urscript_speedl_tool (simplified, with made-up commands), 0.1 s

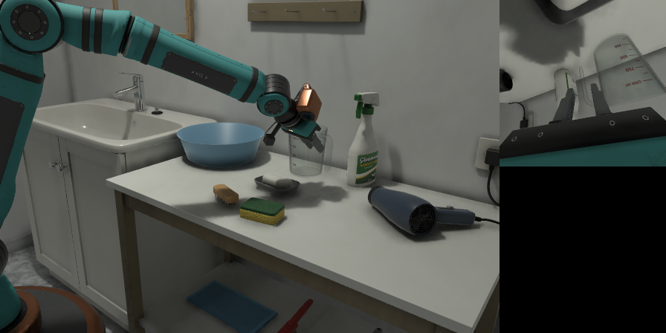R 186 339 1165, 56 71 43, -58 -3 82, 31. Camera 1199, 0 33 95, 100 0 0

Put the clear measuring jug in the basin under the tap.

speedl(in_tool([-0.042, -0.004, 0.110, 0.00, 0.00, 0.00]), a=5)
rq_move(184)
